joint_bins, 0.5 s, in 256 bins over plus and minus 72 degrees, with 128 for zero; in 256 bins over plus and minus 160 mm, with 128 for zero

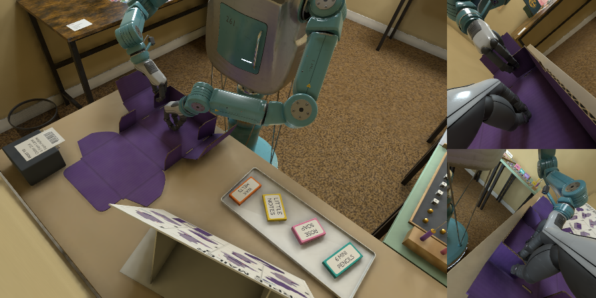R joints 40 42 -47 108 77 -72 -43, 400 -130 57, 0 0 -100, 3 100 0, 0, tips 17 39 124, 21 52 126, 5 53 124. L joints 51 23 -67 94 63 -58 -23, 429 -5 16, 0 -1 -100, -17 99 -1, 0, tips 13 -46 123, 22 -47 124, 4 -49 124. Torso joints 312. Base. Camera 924 573 790, -52 -39 -76, -66 74 8

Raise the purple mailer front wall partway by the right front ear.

128 127 128 126 127 129 127 0 127 128 128 128 128 128 128 128 128 128 128 128 128 128 128 128 0 128 128 128 128 128 128 128 128 128 128 128 128 128
